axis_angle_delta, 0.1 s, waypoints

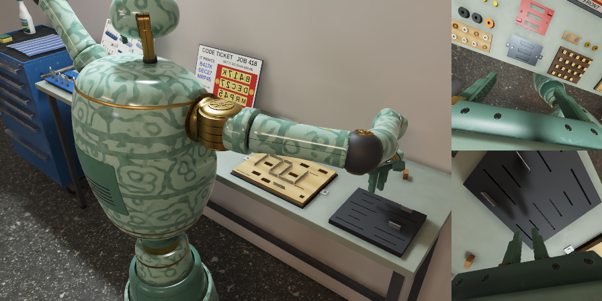R 447 -490 950, -1 0 -100, -89 45 0, 20. L 336 460 1234, 0 0 -100, 15 -99 0, 110. Base. Camera -529 -812 1692, 61 58 -54, 67 -74 -3

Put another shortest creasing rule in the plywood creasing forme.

right position: 1.6 -8.1 -0.6; rotation: 0.00 0.00 1.00 24.2
left position: 0.0 0.0 0.1; rotation: 0.67 0.69 0.26 0.2
base: 0.0 0.0 0.1
